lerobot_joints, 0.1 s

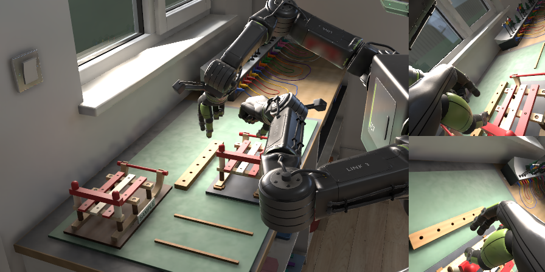R joints 117 22 -121 94 -91 97 -42, 512 -190 185, 0 0 -100, 26 -96 0, 29, tips 15 25 124, 24 69 125, 6 69 125, -10 41 66, -22 39 59. L joints 83 23 -83 123 41 -46 51, 376 -141 220, 19 -43 -88, -38 80 -47, 17, tips 15 -24 124, 15 -70 126, 6 -44 74, -10 -40 66, -21 -40 59. Torso joints 330. Base. Camera 424 968 763, 7 -89 -46, -100 -7 -2
{"right_j1.pos": 116.9, "right_j2.pos": 22.4, "right_j3.pos": -121.3, "right_j4.pos": 93.7, "right_j5.pos": -90.5, "right_j6.pos": 97.0, "right_j7.pos": -42.2, "right_grip.pos": 31, "right_thumb_x.pos": 15.0, "right_thumb_y.pos": 24.6, "right_thumb_z.pos": 124.4, "right_index_x.pos": 23.7, "right_index_y.pos": 69.1, "right_index_z.pos": 125.4, "right_middle_x.pos": 5.9, "right_middle_y.pos": 69.0, "right_middle_z.pos": 125.2, "right_ring_x.pos": -9.7, "right_ring_y.pos": 40.5, "right_ring_z.pos": 65.8, "right_little_x.pos": -21.7, "right_little_y.pos": 38.7, "right_little_z.pos": 59.4, "left_j1.pos": 82.6, "left_j2.pos": 22.7, "left_j3.pos": -83.4, "left_j4.pos": 122.7, "left_j5.pos": 41.2, "left_j6.pos": -46.2, "left_j7.pos": 51.1, "left_grip.pos": 18, "left_thumb_x.pos": 14.8, "left_thumb_y.pos": -24.1, "left_thumb_z.pos": 124.5, "left_index_x.pos": 15.1, "left_index_y.pos": -69.5, "left_index_z.pos": 125.6, "left_middle_x.pos": 6.3, "left_middle_y.pos": -43.6, "left_middle_z.pos": 73.9, "left_ring_x.pos": -9.8, "left_ring_y.pos": -39.9, "left_ring_z.pos": 66.5, "left_little_x.pos": -21.0, "left_little_y.pos": -39.6, "left_little_z.pos": 59.2, "t1.pos": 329.9, "forward.pos": 0.0, "left.pos": 0.0, "turn_left.pos": 0.0}

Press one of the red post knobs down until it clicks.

{"right_j1.pos": 116.9, "right_j2.pos": 22.4, "right_j3.pos": -121.2, "right_j4.pos": 93.8, "right_j5.pos": -90.5, "right_j6.pos": 97.0, "right_j7.pos": -42.2, "right_grip.pos": 31, "right_thumb_x.pos": 15.2, "right_thumb_y.pos": 24.7, "right_thumb_z.pos": 124.4, "right_index_x.pos": 23.6, "right_index_y.pos": 69.1, "right_index_z.pos": 125.4, "right_middle_x.pos": 5.8, "right_middle_y.pos": 69.1, "right_middle_z.pos": 125.1, "right_ring_x.pos": -9.7, "right_ring_y.pos": 40.5, "right_ring_z.pos": 66.0, "right_little_x.pos": -21.6, "right_little_y.pos": 38.7, "right_little_z.pos": 59.4, "left_j1.pos": 82.6, "left_j2.pos": 22.7, "left_j3.pos": -83.3, "left_j4.pos": 122.8, "left_j5.pos": 41.1, "left_j6.pos": -46.3, "left_j7.pos": 51.2, "left_grip.pos": 18, "left_thumb_x.pos": 14.9, "left_thumb_y.pos": -23.9, "left_thumb_z.pos": 124.5, "left_index_x.pos": 15.0, "left_index_y.pos": -69.2, "left_index_z.pos": 125.5, "left_middle_x.pos": 6.4, "left_middle_y.pos": -43.9, "left_middle_z.pos": 73.9, "left_ring_x.pos": -9.9, "left_ring_y.pos": -40.7, "left_ring_z.pos": 66.4, "left_little_x.pos": -20.8, "left_little_y.pos": -39.6, "left_little_z.pos": 59.3, "t1.pos": 329.9, "forward.pos": 0.4, "left.pos": 0.0, "turn_left.pos": -3.6}
